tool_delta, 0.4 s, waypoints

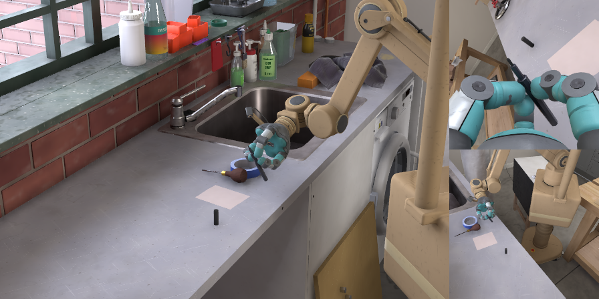R 80 818 1780, -56 29 -77, 1 94 35, 9, tips 0 -10 109, 17 10 111, -13 7 110. Camera 1822, 0 41 91, 100 1 0

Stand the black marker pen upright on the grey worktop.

R497517506530510465491t500502500i497498498m500500500
